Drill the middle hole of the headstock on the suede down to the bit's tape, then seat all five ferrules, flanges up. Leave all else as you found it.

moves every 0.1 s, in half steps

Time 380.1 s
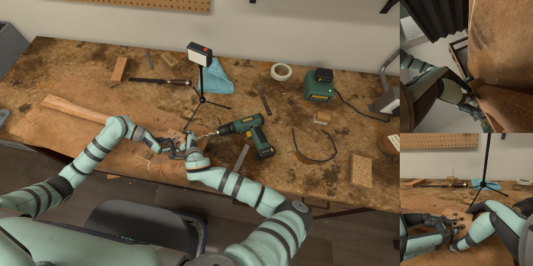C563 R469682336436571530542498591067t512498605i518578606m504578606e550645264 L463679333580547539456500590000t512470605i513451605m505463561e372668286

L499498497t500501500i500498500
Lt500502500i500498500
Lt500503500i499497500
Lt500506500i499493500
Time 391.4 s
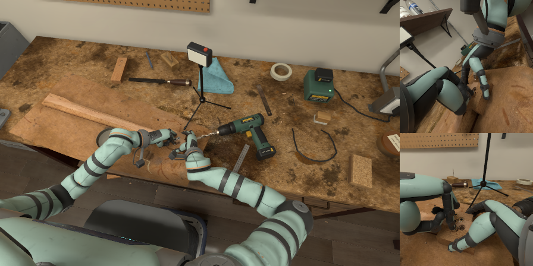C563 R469682336436571530541499591067t513497605i517577606m503577606e551644264 L463677333533594510421533448000t518464568i515462604m505464562e373670280

Li500498500
Li499498500
Li499497500
L499504502i499496500
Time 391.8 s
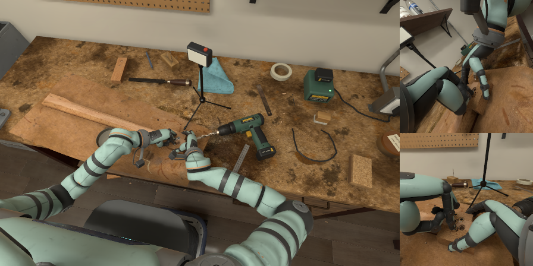C563 R469682336436571530541499591067t513498605i517577606m503577606e551644264 L463677333533594509421533448000t518464568i515461604m505464562e373670280

L498504503i499496500
L498504503i499495501
Li499495501
L497502496i499495501
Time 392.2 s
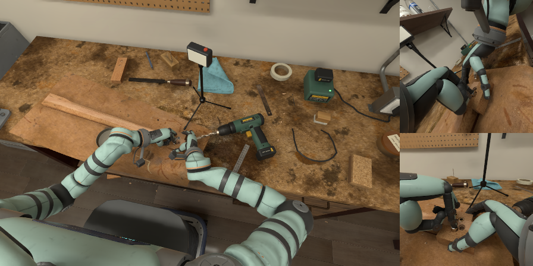C563 R469682336436571530541499591067t513497605i517577606m503577606e551644264 L463677334533594509421533448000t518463567i514458605m505464562e373670281

Rt502526500 L497502494i499495500
L499502490i499496500
R498496499 L500502491i499497500
L501502494i499498500
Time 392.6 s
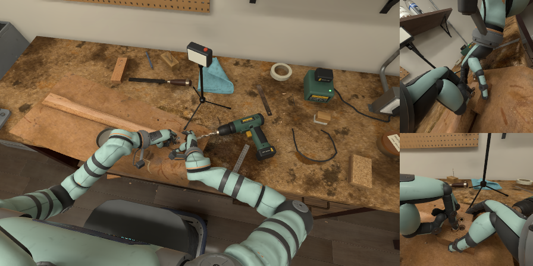C563 R469682336436571530541499591067t512498605i517577606m503577606e551644264 L463678333533594510421533448000t518463567i514455606m505464562e373671280

hold
L497502501i500499499
L497500505i500500499
Li500500499
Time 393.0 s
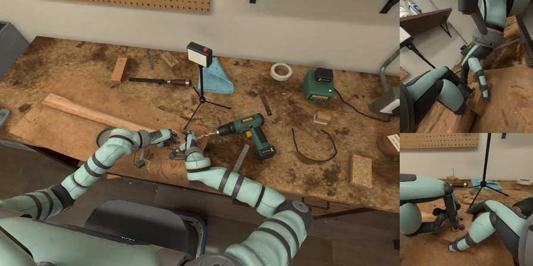C563 R469682336436571530541499591067t512498605i517577606m503577606e550644264 L464678333533594509421533448000t518463567i514457605m505464562e374671280

Li500499499
Li500499499
Li500499499
Li500499499
L494500499i500499499
Li500499499
L491500500i500499499
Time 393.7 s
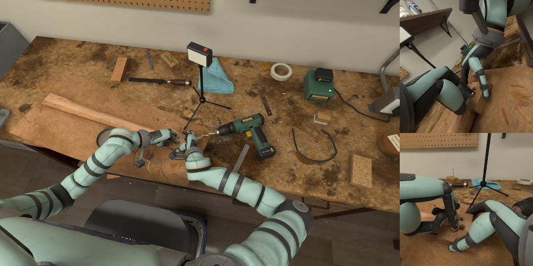C563 R469682336436571530541499591067t512498605i517577606m503577606e550644264 L463677333533594509421533448000t518463567i514457605m505464562e373670280

L491500500i500499499
L492500498i500499499
L494502499i500499499
L494502499i500499499
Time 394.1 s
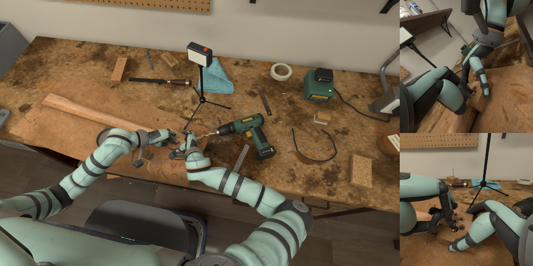C563 R469682336436571530541499591067t512498605i517577606m503577606e550644264 L462677333533594510421533448000t518463567i514457605m505464562e372670280

Li500500499
Li499500499
L497502498i499499499
hold
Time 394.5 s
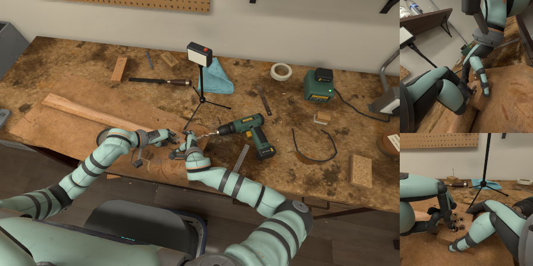C563 R469682336436571530541499591067t512498605i517577606m503577606e550644264 L462677333533594510421533448000t518463567i514458605m505464562e372670280

Li499498500
Li499498500
Li499498500
Li499498500
hold
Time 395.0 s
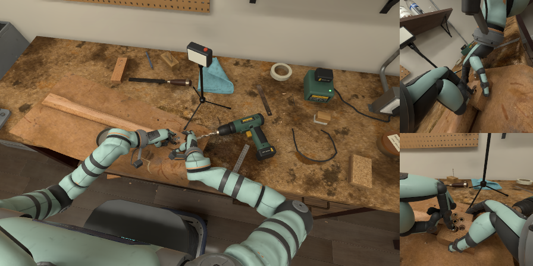C563 R469682336436571530541499591067t512498605i517577606m503577606e550645264 L462677333533594510421533448000t518463567i514458605m505464562e372670280

L497504498i499497500
Li499497500
Ri501484500m499492500 L496504500i499498500
Li499498500
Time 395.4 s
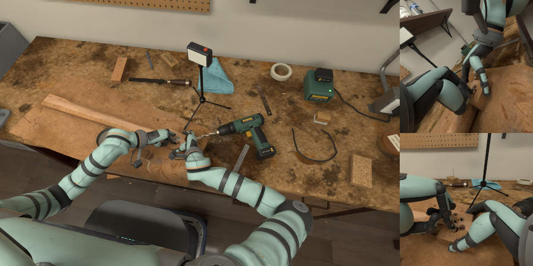C563 R469682336436571530541499591067t512497605i517577606m503577606e550644264 L461677333533594510421533448000t518463567i514457605m505464562e372670280

Li499498500
Li499499500
hold
hold
L498502499
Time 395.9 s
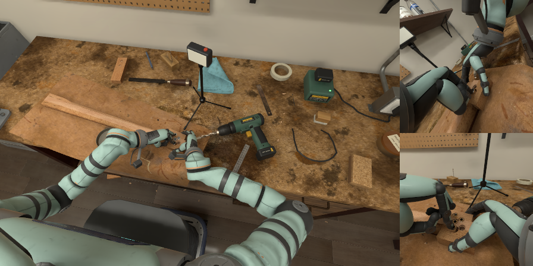C563 R469682336436571530541499591067t512497605i517577606m503577606e550644264 L461677333534594509421533448000t518463567i514457605m505464562e371670280

L498500499i500499499
L498498499i500499499
Li500499499
L498502499
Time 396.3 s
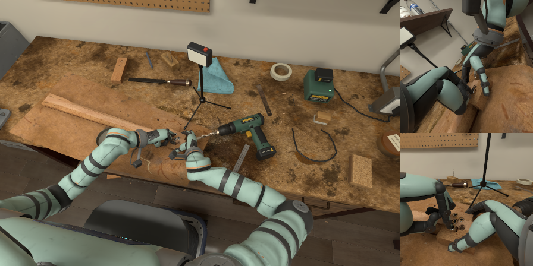C563 R469682336436571530541499591067t513497605i518577606m503577606e551644264 L461677333533594509421533448000t518463567i514458605m505464562e372670280

L498506499i499498500
L500506500
L501506498
L503506499i499497500
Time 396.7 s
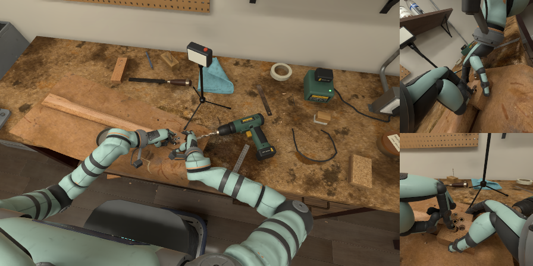C563 R469682336436571530541499591067t512497605i518577606m503577606e550644264 L462677333533594510421533448000t518463567i514458605m505464562e372670280

L503506499i499497500
L503506499i499497500
hold
L500506500i499496500
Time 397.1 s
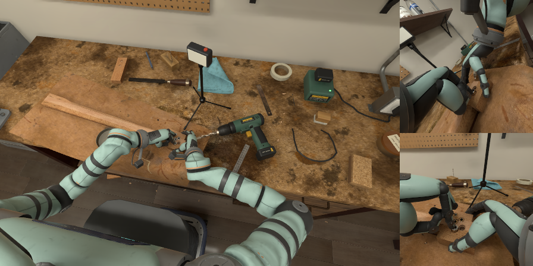C563 R469682336436571530541499591067t512497605i518577606m503577606e550644264 L462677333533594510421533448000t518463567i514458605m505464562e372670280

Li499496500
Li499496500
Li499496500
Li499496500
L497502501i499497500
L496498503i499497500
L495496502i499497500
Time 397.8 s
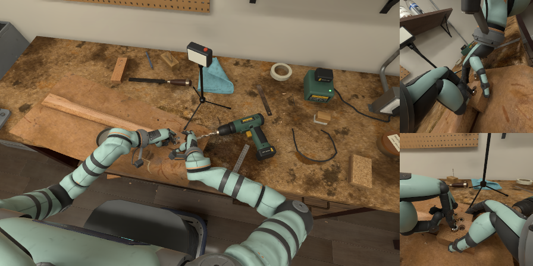C563 R469682336436571530541499591067t512497605i518577606m503577606e550644264 L462677333533594510421533448000t518463567i514457605m505464562e372670280

L494498499i499497500
L495498497i499497500
L495498497i499497500
L494498499i499497500
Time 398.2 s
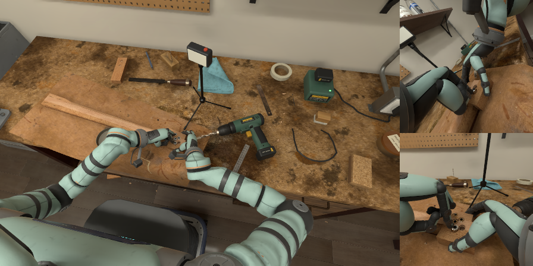C563 R469682336436571530541499591067t512497605i518577606m503577606e551644264 L461677333533594509421533448000t518463567i514458605m505464562e372670280

L494500499i499497500
L494500499i499497500
L494500499i499497500
Li499497500
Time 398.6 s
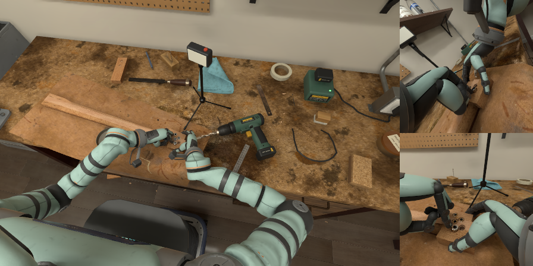C563 R469682336436571530541499591067t512497605i518577606m503577606e550644264 L461677334533594509421533448000t518463567i514457605m505464562e371670280

L497500498i500499500
Li500501500
Li500501500
hold
hold
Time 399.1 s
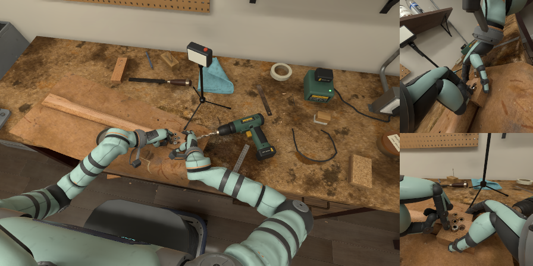C563 R469682336436571530541499591067t513497605i518577606m503577606e551644264 L460678333533594509421533448000t518463567i514459605m505464562e370670280

L501490498i500501500
L505484498
L513488498
L521492500
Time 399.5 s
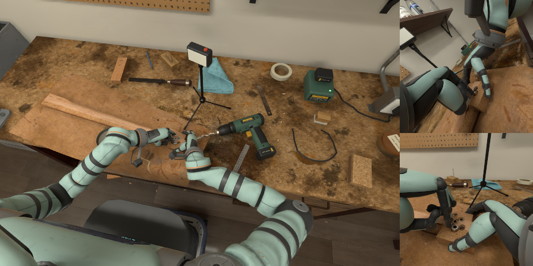C563 R469682336436571530541499591067t513497605i518577606m503577606e551644264 L462676334533594509421533448000t518463567i514460604m505464562e372670281

L524494502
L524500502
L516506500
L507506499
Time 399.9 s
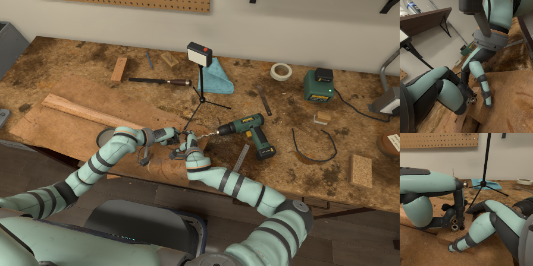C563 R469682336436571530541499591067t512497605i518577606m503577606e551644264 L467677334533594509421533448000t518463567i514460604m505464562e376670282

L501506498
L497504498
Rt502527500i499484500m501492499 L494500499
L492496498
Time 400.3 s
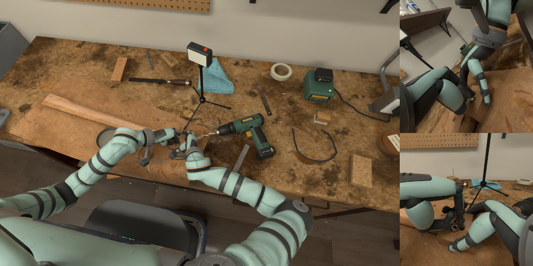C563 R469682336436571530541499591067t512497605i517577606m503577606e551644264 L467678334533594509421533448000t518463567i514460605m505464562e376670282

L490494497
L493494496
L495494497
L494494499
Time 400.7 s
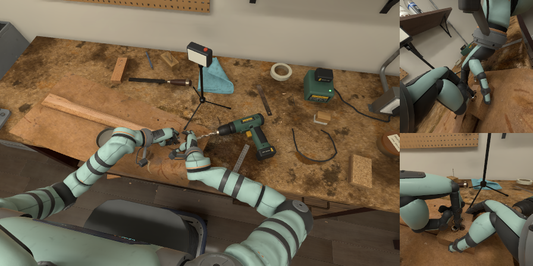C563 R469682336436571530541499591067t512498605i517577606m503577606e550644264 L466677334533594509421533448000t518463567i514460605m505464562e375670282

L494494499
L495496497
L495496497
hold
